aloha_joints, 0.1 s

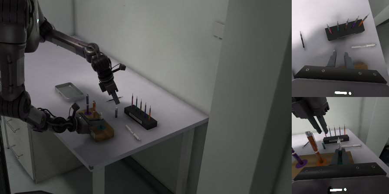R joints -5 8 -69 59 51 16 -151, 375 29 74, 92 33 -21, 34 -94 0, 9. L joints 9 30 -42 96 -29 -65 80, 459 143 118, 36 4 -93, 10 -99 -1, 25. Torso joints 900. Base. Camera 204 -1386 998, 22 85 -48, 97 -22 6
[0.159, 0.530, -0.725, 1.676, -0.499, -1.140, 1.388, 0.22, -0.095, 0.134, -1.199, 1.028, 0.892, 0.282, -2.633, 0.09, 0.900, 0.000, 0.000, 0.000]

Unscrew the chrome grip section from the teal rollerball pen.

[0.265, 0.580, -0.867, 1.709, -0.604, -1.144, 1.194, 0.22, -0.095, 0.131, -1.199, 1.023, 0.889, 0.287, -2.629, 0.00, 0.900, 0.000, 0.000, 0.001]
